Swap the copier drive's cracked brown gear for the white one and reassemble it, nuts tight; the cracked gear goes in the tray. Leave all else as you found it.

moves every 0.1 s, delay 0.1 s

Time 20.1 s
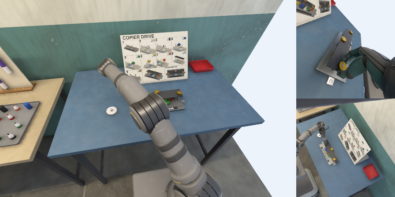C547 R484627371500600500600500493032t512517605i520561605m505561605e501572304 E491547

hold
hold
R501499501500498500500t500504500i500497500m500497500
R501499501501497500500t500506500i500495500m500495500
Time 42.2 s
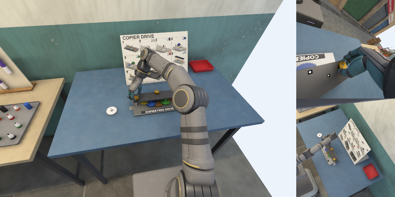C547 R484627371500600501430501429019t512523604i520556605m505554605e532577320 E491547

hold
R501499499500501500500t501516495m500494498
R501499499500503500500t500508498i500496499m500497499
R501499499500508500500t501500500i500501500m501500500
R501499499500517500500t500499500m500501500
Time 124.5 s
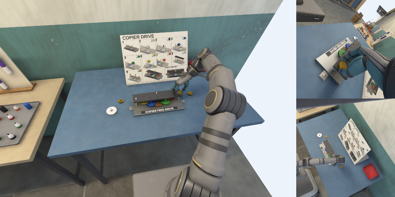C547 R543627381500600500404500474019t511523604i521555606m505555605e555575314 E491547

R501499499500513500500t500499500i500501500m500501500
R501499500500523500500t500499500i500502500m500502500
R501499500500537500500t500498500i500502499m500502500
R501499499500553500500t500497500i500503500m500502500
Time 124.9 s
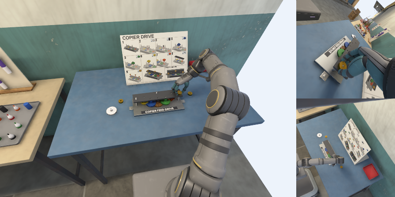C547 R543627381500600500401500484023t511521605i521557606m505557605e555572311 E491547

R500499499500565500500t501495500i499506500m500505500
R500498499500571500500t502496500i499504500
R499498500500573500500t502498500i499502499m500503500
R499498502500573500500m501500500
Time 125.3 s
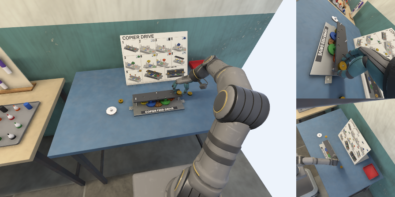C547 R542627381500600499412500548032t511517605i521562606m505561605e550559298 E491547

R499499502500569499500
R500499502500562500500
R501499502501554500500
R501499502501550500500
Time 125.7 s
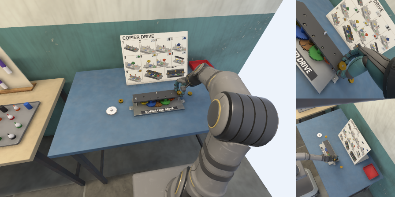C547 R542627381500600498465502594032t513517604i520562605m506562605e539552285 E491547

R500499502501547500500e482498496
R500499501501547500500
R500500500500549500500
R501500500500558499500
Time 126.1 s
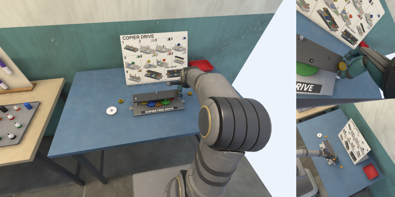C547 R542627381499600499527501596032t513517604i520562605m506562605e534551282 E491547

R501500500500566499500
R501500501500572498500
R500500501500574498500
R500501500500574499500
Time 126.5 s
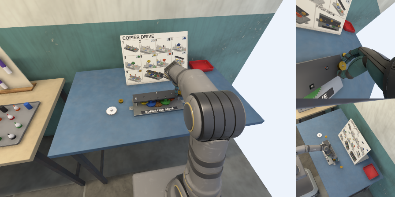C547 R542627381499600499582501557032t513517604i520562605m506562605e528554290 E491547

R500501500500574499500
R501501500500574499500
R501501500499564500500
R500501499499543500500
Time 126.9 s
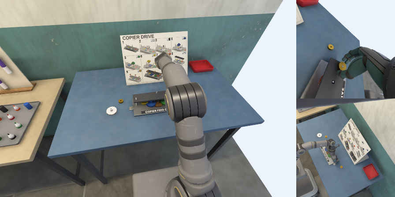C547 R543627381500600501597500476032t513517604i520562605m506562605e521565307 E491547

hold
R500500499
hold
hold
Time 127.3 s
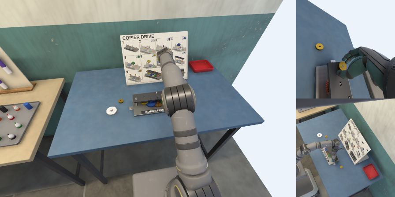C547 R543627381500600500582500442032t513517604i520562605m506562605e521573316 E491547

R500500500500499500500t500505500i500496500m500495500
R500500500500497500500i500495500
R500500500500494500500t500505500i500495500m500494500
R501499500500490500500t500499500i500495500m500495500
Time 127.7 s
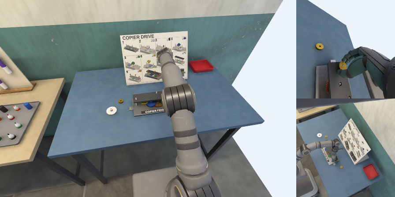C547 R543627381500600500582500443025t513520605i520558605m506557605e521573315 E491547

R501499500500483500500t500501500i499500500m500499500
R500499500500474500500t500507498i499498499m499498498
R500500500500458500500t501513497i499497499m499497498
R500500500500444500500t500509498i500497499
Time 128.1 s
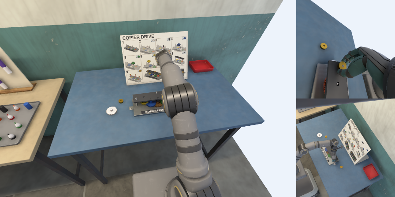C547 R543627381500600500590500457023t513520605i519556605m506556605e521569312 E491547

R500499500500433500500t500509498i500496499m500495499
R501499499500428500500t500510497i500495498m500495498
R501498500500427501500t500513497i499494499m500494498
R502498500501428501500t501514496i499493498m500493497
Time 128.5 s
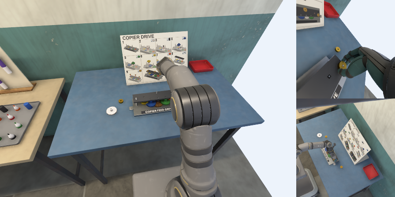C547 R543627381500600499597500524021t513522604i520556605m505555605e524557297 E491547

R501498501501434501500t501516495i499492498
R501498502501441500500t500516495m500493497
R501498502501447500500t500517495i499490497m500492497
R501498503501451500500
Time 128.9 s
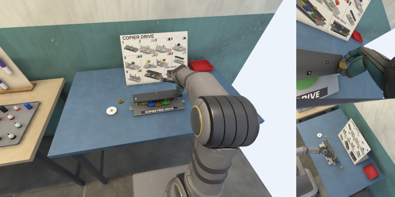C547 R543627381499600499552501585020t513523604i520556605m505555605e531552284 E491547

R501498502501452500500e516500500
R501498502501452500500
R501498501501446500500e527505512
R500498501501440500500
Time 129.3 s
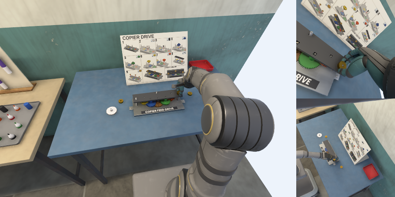C547 R543627381500600499493501600019t513523604i520556605m505554605e536551283 E491547

R500499500501433501500
R500499500501429501500
R501499499500426501500
R501499499500426501500
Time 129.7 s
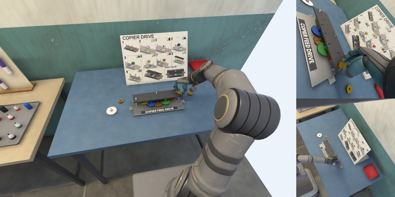C547 R543627381500600500427500569019t513523604i520556605m505554605e546555291 E491547

R501500499500426501500
R500500499500428501500
R500500499500446500500
R501500499500469500500
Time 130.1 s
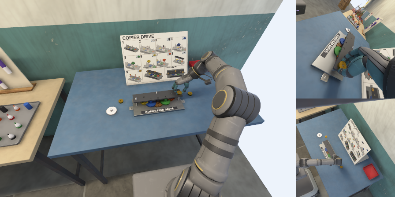C547 R542627381499600500400499492019t512523604i520556605m505554605e556569307 E491547

R501499499t501515496m500493498
Rt501512497i499492498m500494498
Rt502514496m500493498
Rt502516495i498491497m500492497
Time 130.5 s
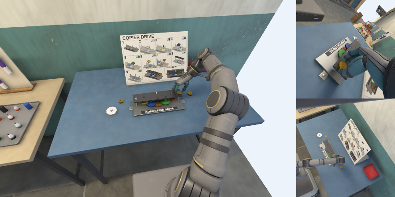C547 R543627381499600500403499474020t512523604i520556605m505555605e556575313 E491547

Rt501510497i499494498m500495498
R501500499500504500500t500502500i500499500m500499500
R501499499500510500500t500499500i500501500m500501500
R501499499500521500500t500498500i500502500m500502500
R501499499499534499500t500498500i500502500m500502500
R501499499499550500500t500497500i500503500m500502500
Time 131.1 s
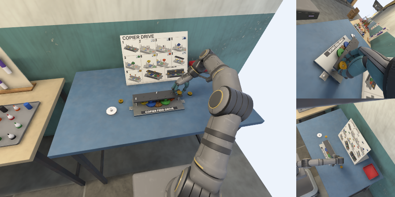C547 R543627381499600500401499487024t511521604i520558605m505557605e556573311 E491547

R500499499500563500500t500497500i500503500m500504500
R500498499500570500500i500501500m500503500
R499498500500573500500t501498500
R500498501500573500500i500501500m500501500
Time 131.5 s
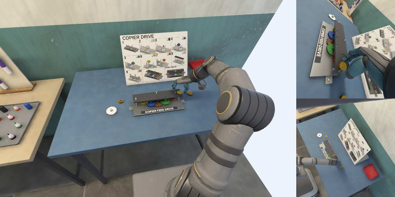C547 R542627381500600500415500553030t511518604i520560605m505561605e552560298 E491547

R500499502500570500500
R500499502500563500500t501499500
R500499503500556500500
R500499503501551500500
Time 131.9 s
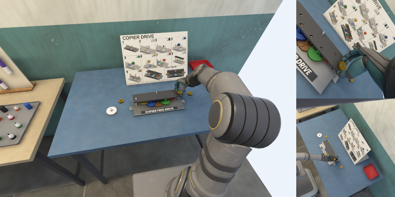C547 R543627381500600499477501597031t512517604i520561605m505561605e541552285 E491547

R500499502501548500500e481498495
R500499501501546500500
R500499500500548500500
R501500500500556499500
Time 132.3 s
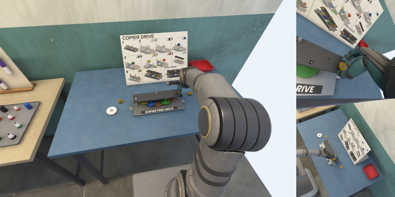C547 R542627381499600499530501595032t513517604i520561605m505561606e534551282 E491547

R501500500500565499500
R500500501500571498500
R500500501500574498500
R500501500500574499500
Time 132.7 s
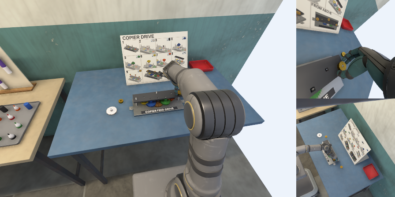C547 R542627381499600500586501552032t513517604i520561605m505561606e530553289 E491547

R500501500500574499500
R501501500500573500500
R501501500499568500500
R500501499499547500500
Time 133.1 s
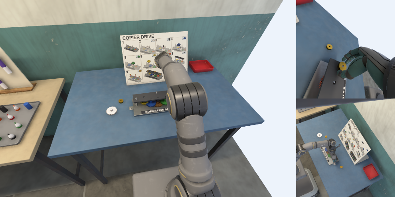C547 R543627381500600501596501471032t513517604i520561605m505561605e523564306 E491547

R500501499499525500500
hold
hold
hold
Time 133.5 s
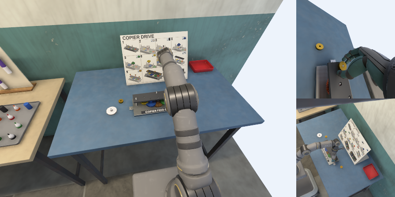C547 R543627381500600500582500442032t513517604i520561605m505561605e523572316 E491547

R501499500500499500500t500503500i500497500m500496500
R500499500500497500500t500505500i500496500m500495500
R500499500500494500500i500496500m500495500
R500500500500490500500t500504500i500496500m501495499
R501500500500483500500t500499500i500496500m501496500
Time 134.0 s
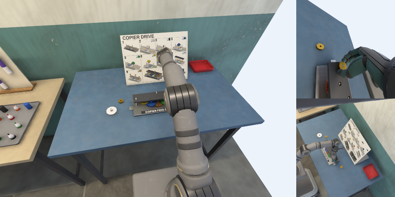C547 R542627381500600500584500445024t513520604i520557605m505556606e523572315 E491547

R501500500500474500500t500501500i499500500m500499500
R500500500500458500500t501508499i499498500m500497499
R499499500500444500500t501516496i499495498m499494497
R499499500500433500500t502519494i499492498m500491496
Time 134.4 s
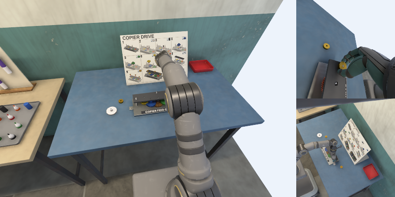C547 R543627381500600500597500475022t513521605i520556605m505555606e522566310 E491547

R500499499500428500500t500516495i499494498
R501498499500427500500t499516495i499493498m500491496
R502498499500428500500t498516495
R502498500500434501500
